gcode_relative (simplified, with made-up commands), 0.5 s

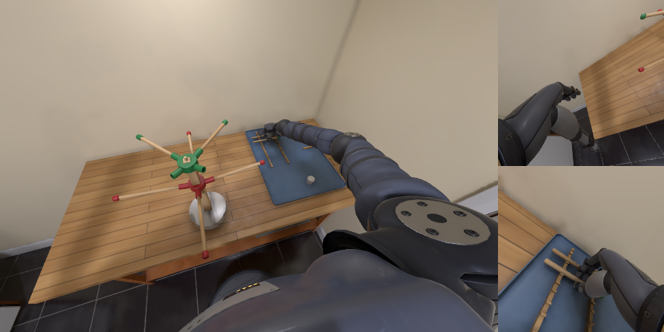R 717 -422 27, 16 -2 -99, 97 -16 16, 6, tips 14 35 125, 21 56 125, 4 56 124, -10 40 66, -22 39 60. L 380 419 394, 0 0 -100, -100 0 0, 96, tips 15 12 123, 21 -106 124, 4 -106 125, -13 -107 122, -28 -104 102. Base. Camera 119 -32 667, 56 -26 -78, -42 -91 0

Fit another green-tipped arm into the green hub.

T1 G91 G1 X0.3 Y0.2 Z12.8 A0.0 B0.0 C0.0 S0.0
